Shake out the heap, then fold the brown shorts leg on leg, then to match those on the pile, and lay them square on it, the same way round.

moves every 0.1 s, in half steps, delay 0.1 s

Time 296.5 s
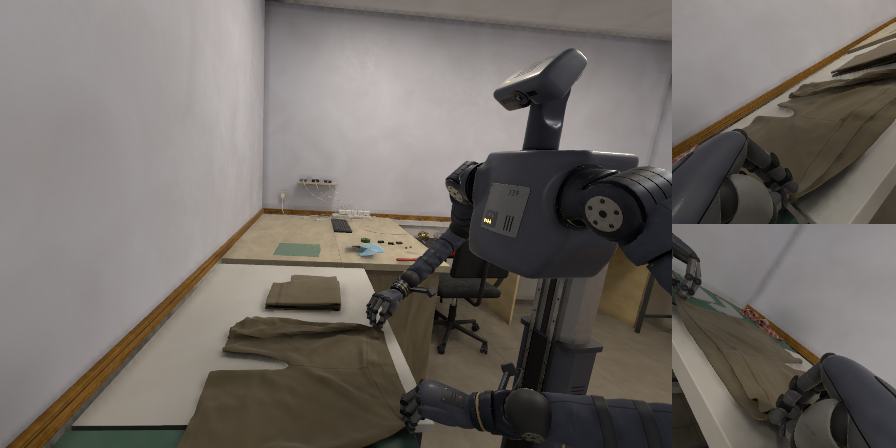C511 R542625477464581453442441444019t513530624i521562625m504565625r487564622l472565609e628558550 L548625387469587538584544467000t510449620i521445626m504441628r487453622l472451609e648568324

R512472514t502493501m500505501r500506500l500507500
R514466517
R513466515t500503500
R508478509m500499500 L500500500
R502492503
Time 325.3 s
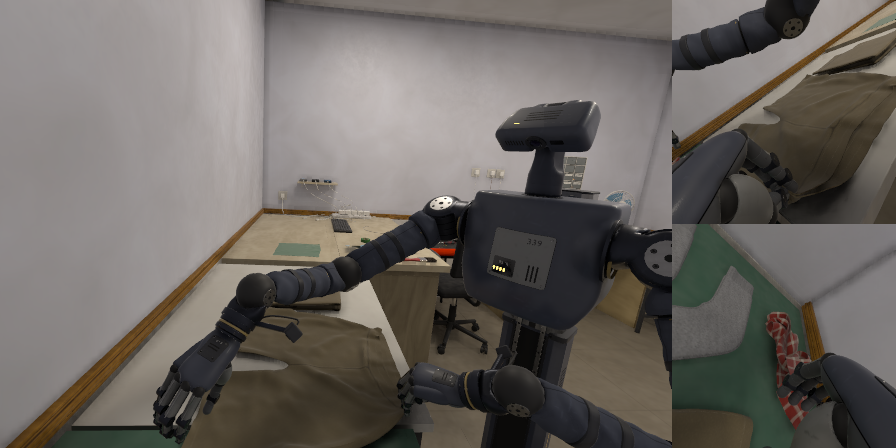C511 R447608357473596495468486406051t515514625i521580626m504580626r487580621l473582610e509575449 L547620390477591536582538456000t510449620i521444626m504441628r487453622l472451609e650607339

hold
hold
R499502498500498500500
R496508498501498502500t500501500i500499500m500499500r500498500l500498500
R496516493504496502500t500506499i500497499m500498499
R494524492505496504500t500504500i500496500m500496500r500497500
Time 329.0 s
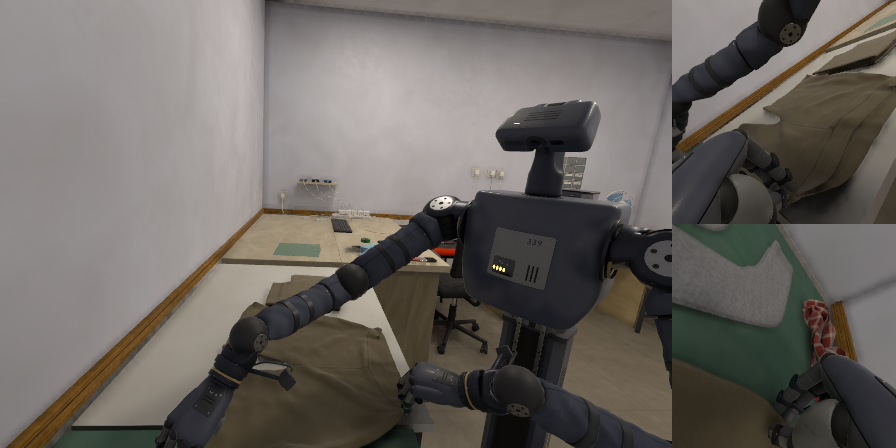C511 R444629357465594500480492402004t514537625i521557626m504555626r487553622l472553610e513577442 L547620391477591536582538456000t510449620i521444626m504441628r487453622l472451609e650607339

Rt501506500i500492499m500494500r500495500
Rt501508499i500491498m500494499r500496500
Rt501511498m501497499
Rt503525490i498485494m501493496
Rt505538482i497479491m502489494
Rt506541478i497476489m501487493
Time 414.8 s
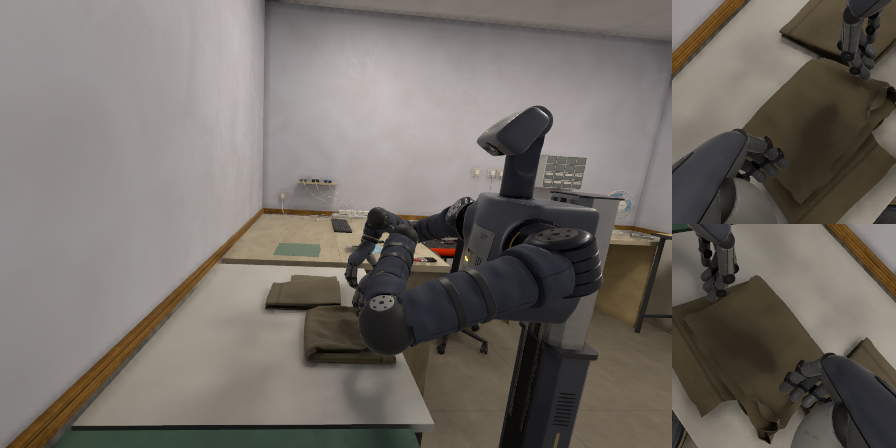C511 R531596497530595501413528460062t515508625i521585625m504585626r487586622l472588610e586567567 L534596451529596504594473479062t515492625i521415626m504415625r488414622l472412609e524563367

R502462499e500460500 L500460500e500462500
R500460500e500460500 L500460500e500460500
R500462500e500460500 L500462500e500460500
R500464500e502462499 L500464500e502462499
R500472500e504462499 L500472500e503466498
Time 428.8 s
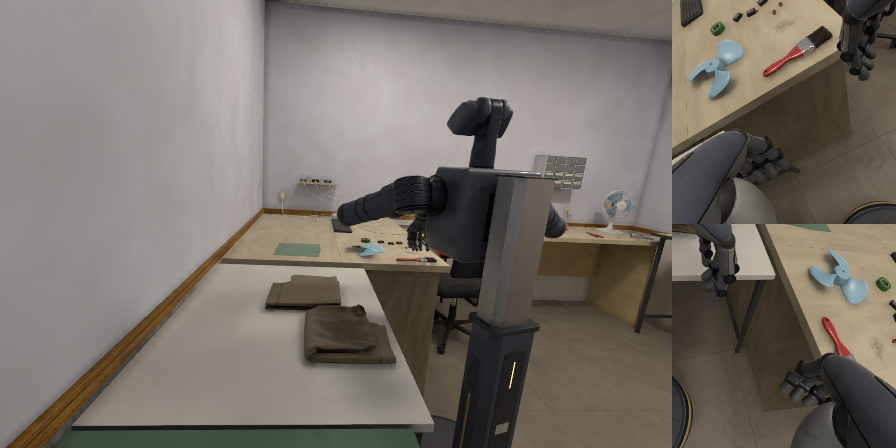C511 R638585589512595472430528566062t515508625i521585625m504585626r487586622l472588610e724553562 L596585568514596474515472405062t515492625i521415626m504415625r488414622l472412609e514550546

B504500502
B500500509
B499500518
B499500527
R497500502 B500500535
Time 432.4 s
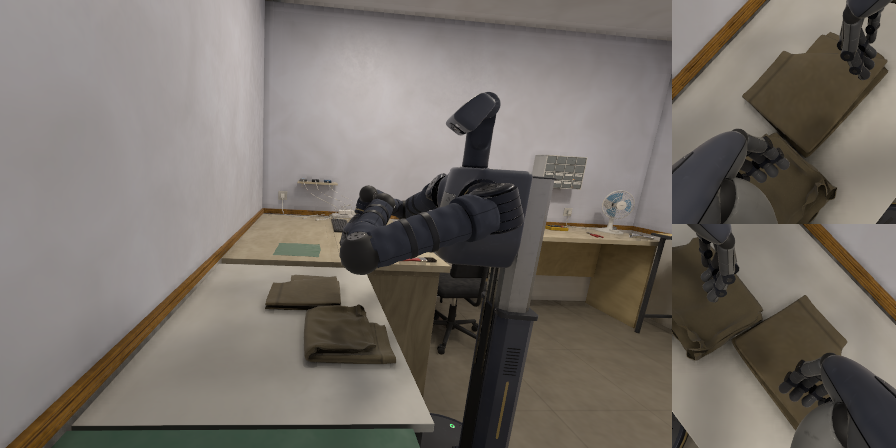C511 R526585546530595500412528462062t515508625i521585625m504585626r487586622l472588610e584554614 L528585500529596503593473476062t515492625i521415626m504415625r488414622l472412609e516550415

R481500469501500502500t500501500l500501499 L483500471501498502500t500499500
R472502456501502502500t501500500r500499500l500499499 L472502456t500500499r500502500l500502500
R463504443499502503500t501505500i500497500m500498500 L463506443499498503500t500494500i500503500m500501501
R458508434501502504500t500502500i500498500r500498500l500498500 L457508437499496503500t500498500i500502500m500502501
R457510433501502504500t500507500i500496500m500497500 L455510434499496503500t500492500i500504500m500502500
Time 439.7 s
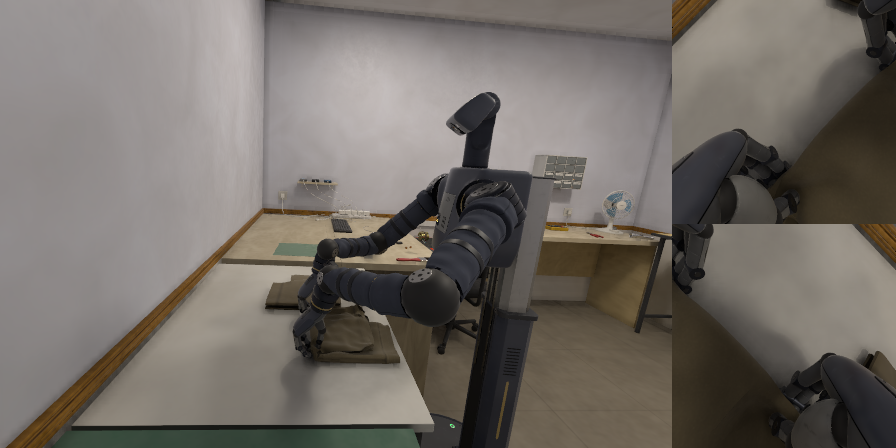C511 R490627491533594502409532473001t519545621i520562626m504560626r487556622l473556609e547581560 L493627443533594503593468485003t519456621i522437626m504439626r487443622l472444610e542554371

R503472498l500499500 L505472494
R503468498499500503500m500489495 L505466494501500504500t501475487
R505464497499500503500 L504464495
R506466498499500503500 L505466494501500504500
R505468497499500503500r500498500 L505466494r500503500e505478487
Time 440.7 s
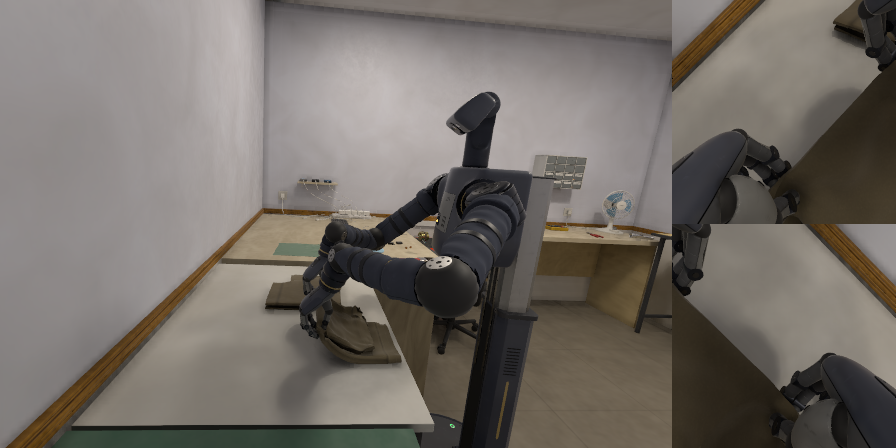C511 R493610489527596501408526472001t519545621i520562626m503559625r487555622l473555609e544577562 L497610441527596504595474484003t519456621i524437626m505439625r487444623l472444610e546546364

R508468497499502503500 L507468496499500503500
R509468496498500504500 L508468494501500504500
R511470498 L508470494
R509474499499500503500 L509474496501500502500
R506482498 L505482497
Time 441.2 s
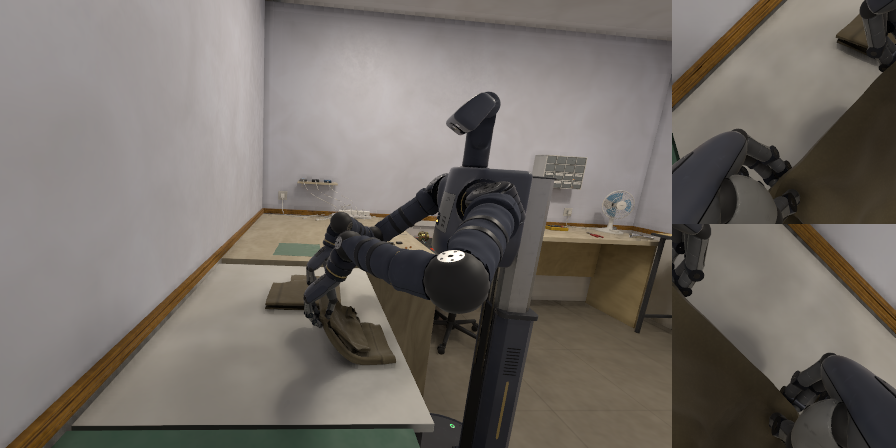C511 R496602488524597500407523472001t519545621i520562626m503559625r487555622l473555609e543576563 L499602440524597505596477484003t519456621i524437626m505439625r487444623l472445610e548542362

R502490499 L503488498
R500494500
hold
hold
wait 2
R500498500 L499496498499498503500
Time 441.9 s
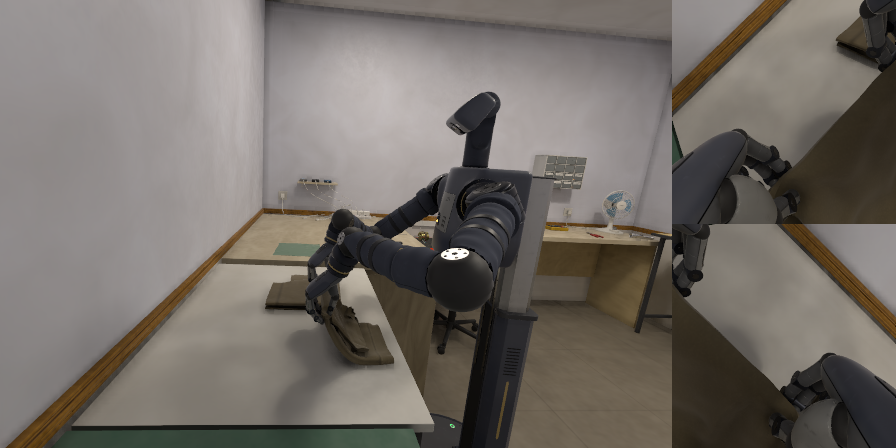C511 R496600488524597500407523472001t519545621i520562626m503559625r487555622l473555609e543576562 L499600440524597505596477484003t519456621i524437626m505439625r487444623l472445610e548542361

R500494500 L499492498
R500486500 L500488500
R500480500499500503500 L500482500
R500474500 L501472497501500502500
R500468500499500503500 L501466497
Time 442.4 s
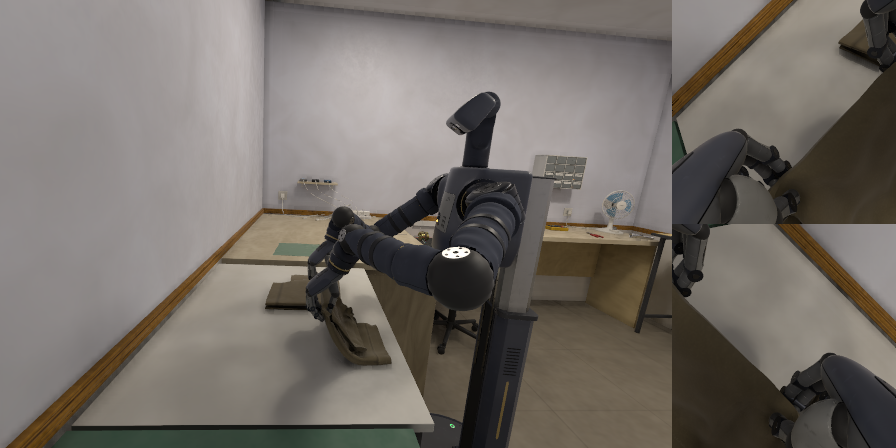C511 R496596488522597500407521472001t519545621i520562626m503559625r487555622l473555609e541574562 L499596440523597505596478484003t519456621i524437626m505439625r487444623l472445610e549540361

R502460499499500503500 L501460497501500504500
R500454500499500503500 L499456498501500504500
R498448501498500504500 L499450498501500504500
R497444499498500504500 L499446498501500504500
R499444498499500506500i499477491 L499442498501500504500e498474497
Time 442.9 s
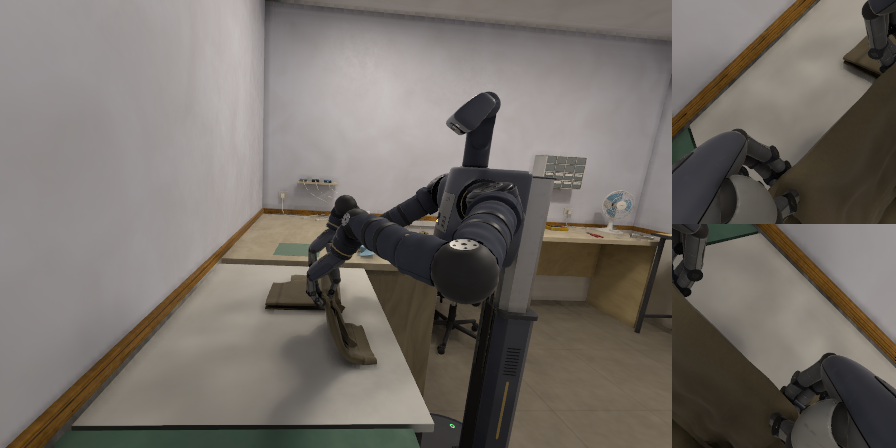C511 R495585488519598498406518471001t519545621i520562626m503559625r487555622l473555609e538570561 L499585439519598506597482484003t519456621i524437626m505439625r487444623l472445610e549536359

R498444501499500506500 L497442499501500504500
R497444502499500506500e479470502 L496444501500500507500
R495446506497500507500e477458513 L494446502500500507500
R488446515498502508500i503477491e479452526 L487446509501500509500
R480446523497502509500e486458526 L480446521502500511500
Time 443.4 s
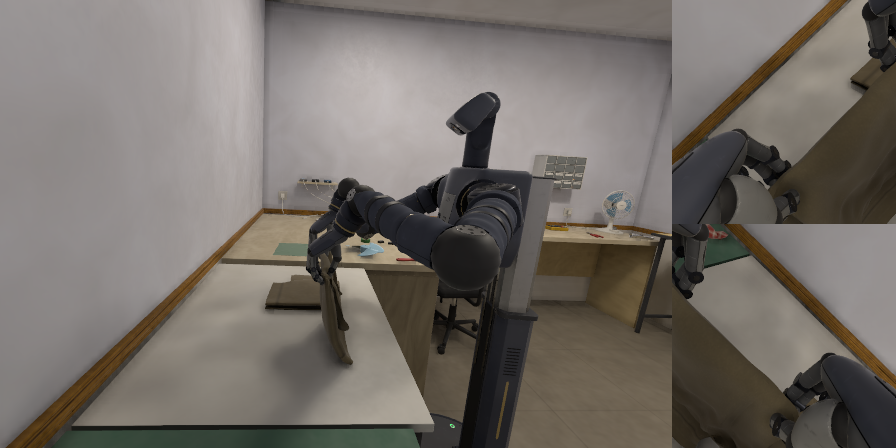C511 R494569488513599497405511471001t518545621i518562626m503559625r487555622l473555609e532561563 L497569440512599507598489484003t519456621i524437626m505439625r487444623l472445610e547531360

R472448534497500509500t501525487 L473446531502500511500
R466454540498500511500r500498499 L467452537502500511500
R463464542496500512500t500525487 L465464541502500511500
R464474544495500511500m501489495l500499500 L465474541502500511500
R468486541497500509500i499476490 L468484541501500512500
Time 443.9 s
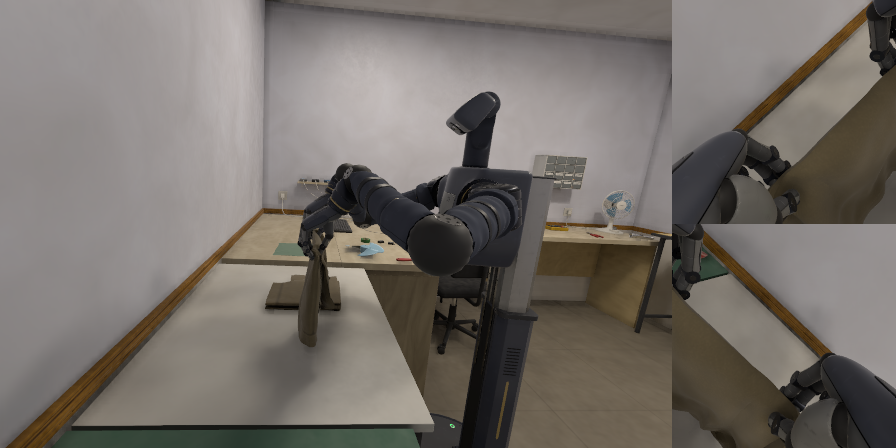C511 R485559497504600494404502471001t520545621i521562626m503559625r487554622l473555609e532555570 L488559449504600509599498484003t519456621i524437626m505439626r487444623l472445610e537529367

R469492543498500508500t500525486 L469494540501500509500
R469496543498500508500 L469498543503500508500
R467496544498500508500i493478491 L467496544501500509500
R467498547497500507500r500499500 L467496547501500509500
R466498550496500508500t497527486 L468496549501500509500
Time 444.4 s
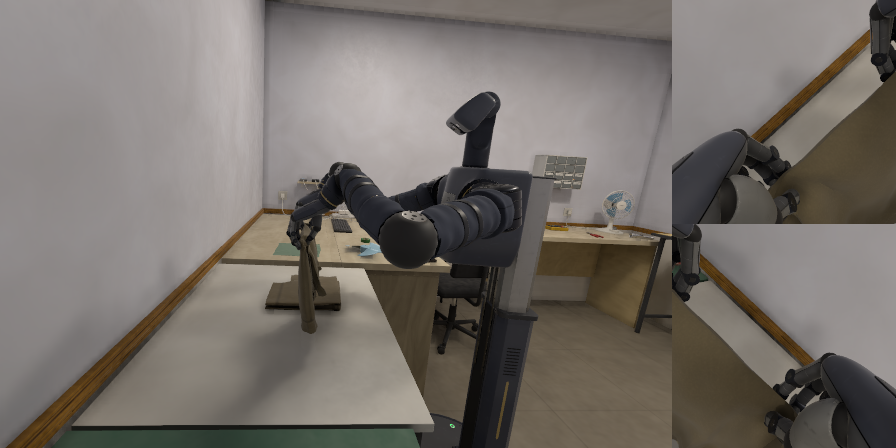C511 R476557509496600492404494471001t523544621i526562626m503558625r487553621l473554609e536555578 L479557460496599509598506484003t519456621i524437626m505439626r487445623l472445610e528531378

R467496551497500509500t498526486i496476491 L466498550501500509500e469496543
R467498551498500508500i497476490r500499500e517510518 L466498550501500509500
R465498552497502507500t498526485m501489495l500499500 L467496551504500509500
R464498551497502507500t497527485 L465496552504500509500
R465498552498500508500 L464500551501500509500
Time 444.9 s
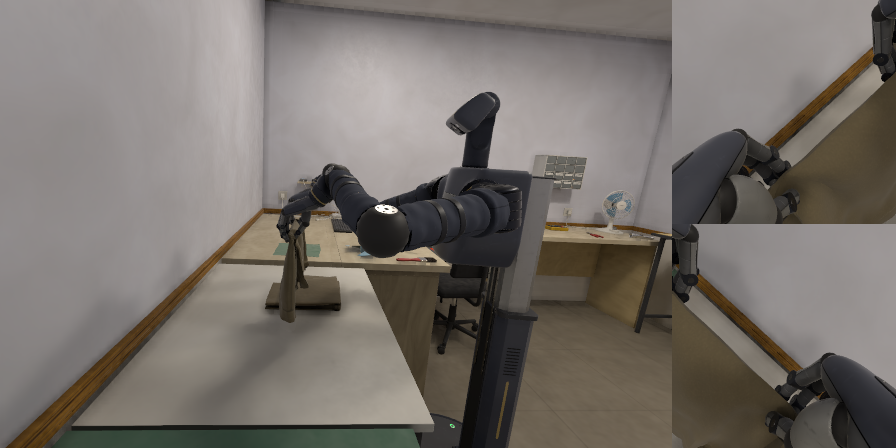C511 R466557523489599489405487472001t523544622i526561627m503558625r487552622l473554609e541557584 L469557474488599511598513484003t519456621i524437626m505439626r487445623l472445610e520531390

R465498552497500509500i494476490 L464498551501500509500
R464498551497500509500 L464498551501500509500t500475487
R464498551498500508500 L464498551501500509500
R463498549498500508500 L464498546501500509500m500512495
R463498549498500508500 L463498545503498508500
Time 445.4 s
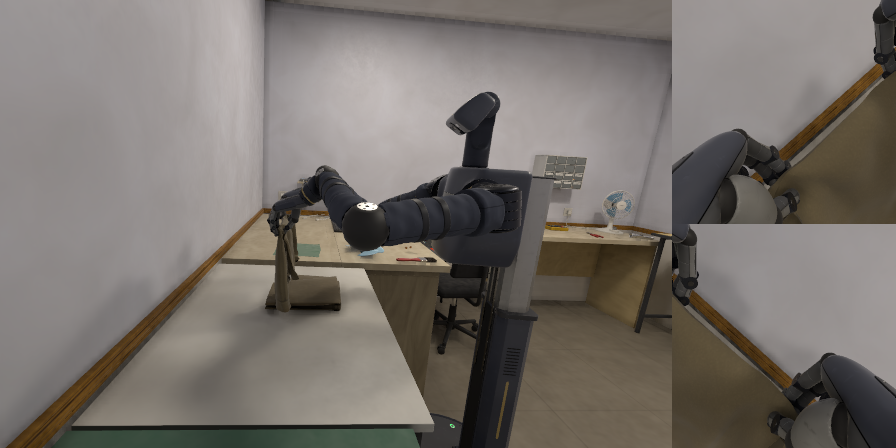C511 R456557537482598487406479472000t521545622i517562626m503556625r487552622l473553609e544556589 L459556489481598512596521483003t519456621i524437626m505439626r487445623l472445610e514532404

R462500547497500509500 L463500542502498511500
R462502547497502509500 L463502542503500512500
R461504546497502509500 L462504540502500511500
R462506543498502511500 L462506540502500511500
R463508542498500511500 L463510537502500511500e494502541
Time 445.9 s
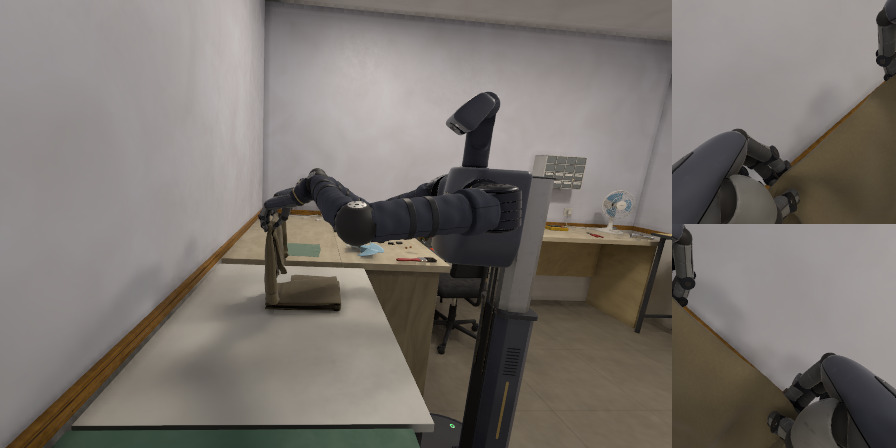C511 R444558550473595485409470473000t521545621i517562626m503556625r487552622l473553609e545556590 L447557502472595513594530484003t519456621i524437626m505439626r487445623l472445610e512533416

R465510541497500509500 L463512535502500511500e496502537
R467510537497502509500 L465508531502498511500e498504536
R470508530497502509500 L470510527501498509500
R475508524498500508500 L476508521501500509500
R480506521499500506500 L480506516502500506500
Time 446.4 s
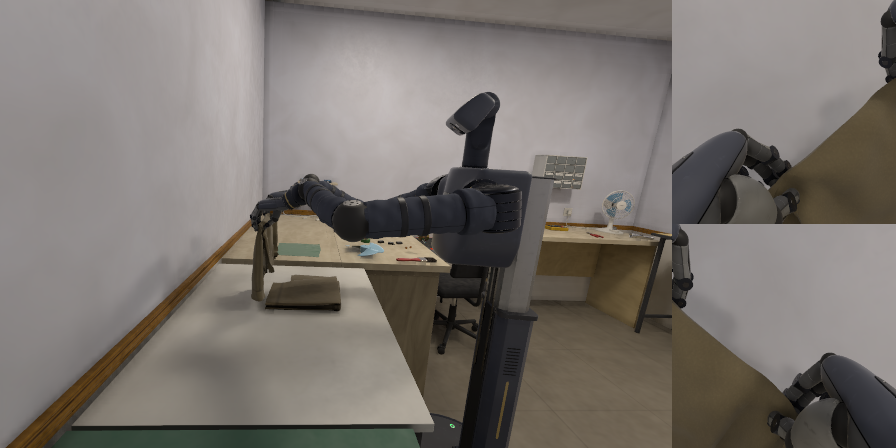C511 R435560559466593482411463473000t521545621i517562626m503556625r487552622l473553609e544556589 L439560510465593514592537485003t519455621i524437626m505439626r487445623l472445610e511534426

R484504516 L483504511502500506500
R487502513499502503500 L487504509
R492500510498502504500 L492502506
R496500505499500503500 L497500502501498502500
R499500503 L499498498
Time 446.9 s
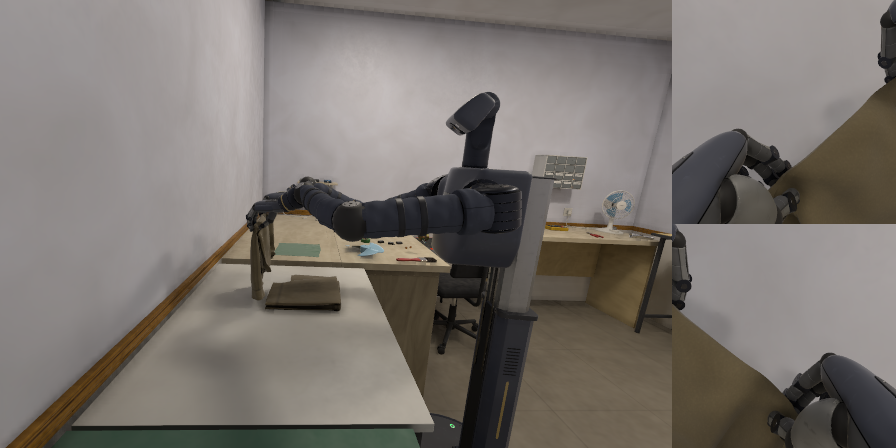C511 R431562562464591481412460474000t521545621i517562626m503556625r487552622l473553609e543556588 L435561514462591515590540485003t519455621i524437626m505439626r487445623l472445610e511535430

hold
L499498496
hold
hold
hold
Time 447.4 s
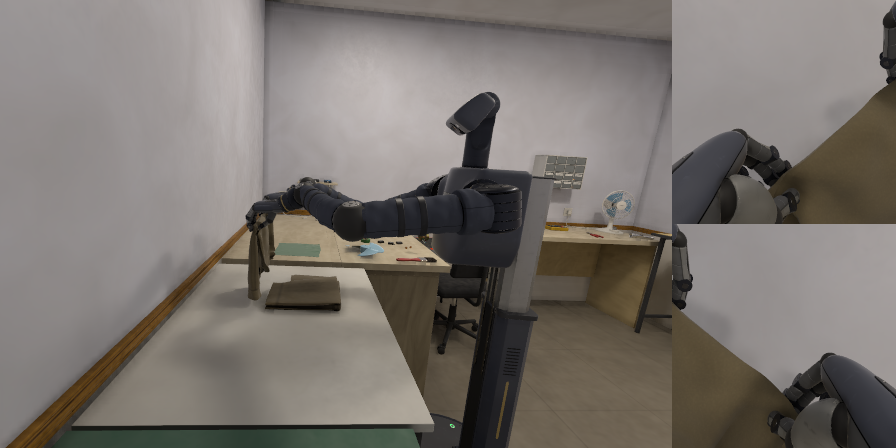C511 R431562562463591482412460474000t521545621i517562626m503556625r487552622l473553609e543556588 L434561514462591515590540485003t519455621i524437626m505439626r487445623l472445610e511535430

hold
hold
hold
hold
hold
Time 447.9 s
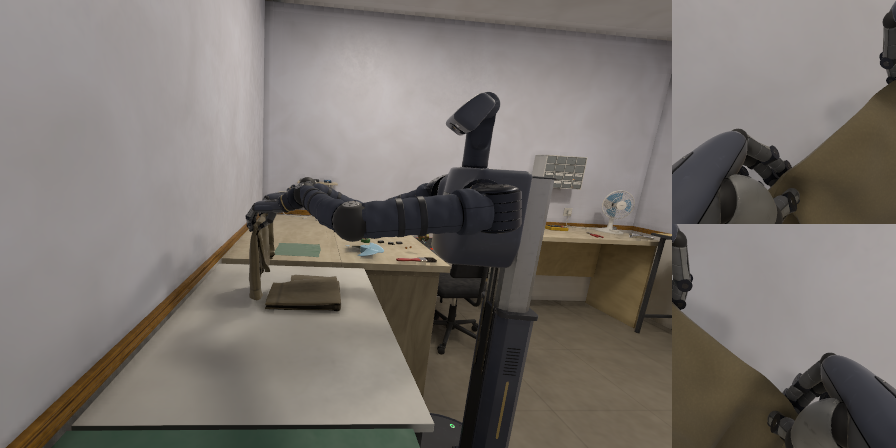C511 R431562562463591482412460474000t521545621i517562626m503556625r487552622l473553609e543556588 L434561514462591515590540485003t519455621i524437626m505439626r487445623l472445610e511535430

hold
hold
hold
hold
hold
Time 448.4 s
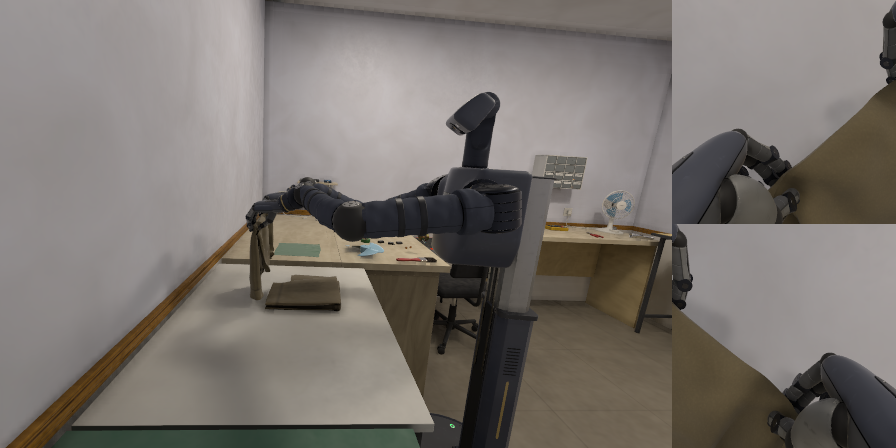C511 R431562562463591482412460474000t521545621i517562626m503556625r487552622l473553609e543556588 L434561514462591515590540485003t519455621i524437626m505439626r487445623l472445610e511535430

hold
hold
hold
hold
hold
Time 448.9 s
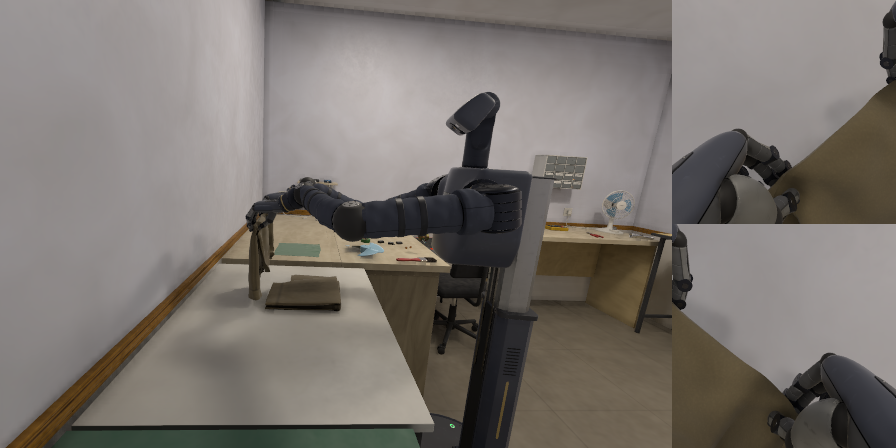C511 R431562562463591482412460474000t521545621i517562626m503556625r487552622l473553609e543556588 L434561514462591515590540485003t519455621i524437626m505439626r487445623l472445610e511535430

hold
hold
hold
hold
hold
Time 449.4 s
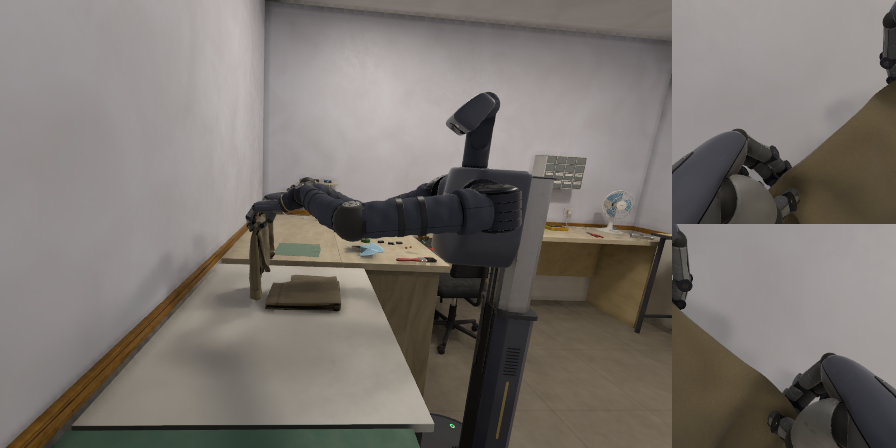C511 R431562562463591482412460474000t521545621i517562626m503556625r487552622l473553609e543556588 L434561514462591515590540485003t519455621i524437626m505439626r487445623l472445610e511535430

hold
hold
hold
hold
hold
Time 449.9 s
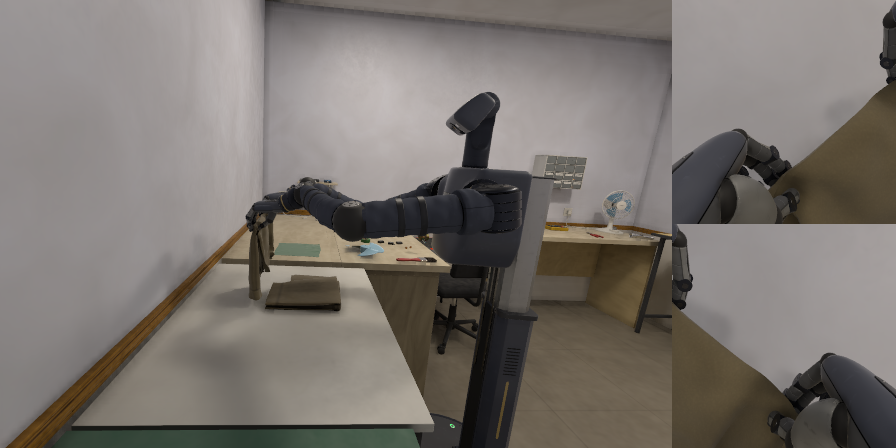C511 R431562562463591482412460474000t521545621i517562626m503556625r487552622l473553609e543556588 L434561514462591515590540485003t519455621i524437626m505439626r487445623l472445610e511535430

hold
hold
hold
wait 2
R500498500 L499498496
R497498499 L498498497501500502500
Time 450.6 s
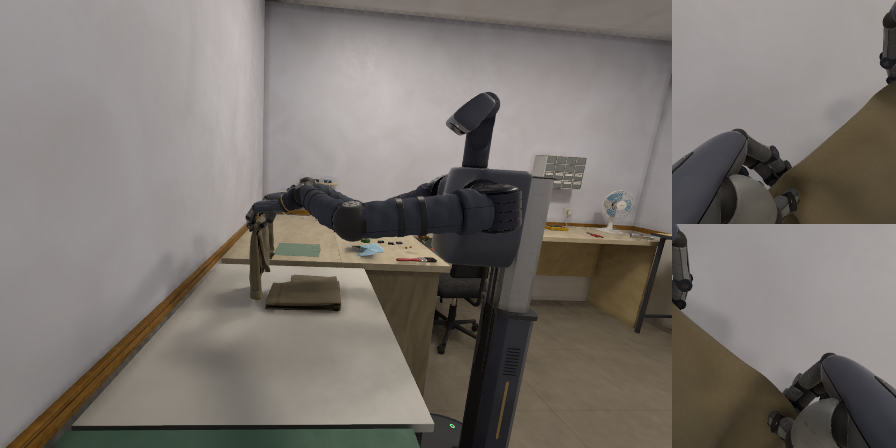C511 R431562562463591482412460474000t521545621i517562626m503556625r487552622l473553609e543556588 L434561514462591515590540485003t519455621i524437626m505439626r487445623l472445610e511535430

R493498500499500503500 L492498496
R490498500 L489500495
R486498500 L485500496499500503500
R482498498499502503500 L482498495501500504500
R479500497498502504500 L478498496
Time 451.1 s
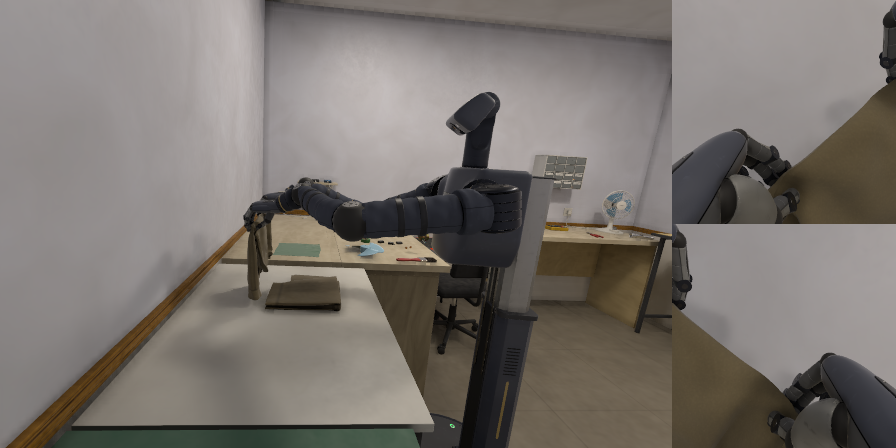C511 R428562562462591481413458474000t521545621i517562626m503556625r487552622l473553609e541555586 L431562514460590515590542485003t519455621i524437627m505439626r487445623l472445610e511535431

R476500500498500504500 L475498495501500504500
R473498499499500506500 L471498496502500506500
R470498499499500506500 L469500494502500506500
R470498499499500506500 L469500494502500506500
R470498499499502506500 L471498496
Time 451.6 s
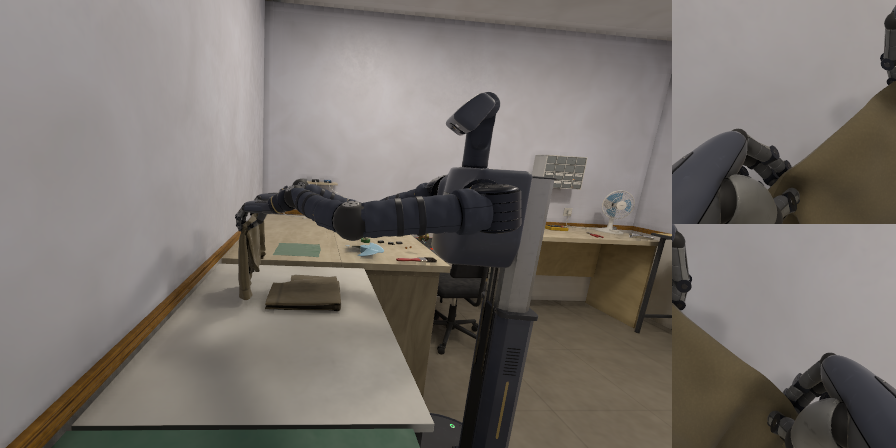C511 R421562562459589480415455474000t521545621i517562626m503556625r487552622l473553609e536553580 L424562513457589516588546485003t519455621i524437627m505439626r487445623l472445610e511535434

R472498497499502506500 L472498495502498506500e498494516
R473500499499500506500 L472498495502498506500e500494514
R473502499497500507500 L472500495502500506500e500500517
R473502499497502507500 L471504496502500506500e502498518
R470508499499502506500 L469510494500500507500
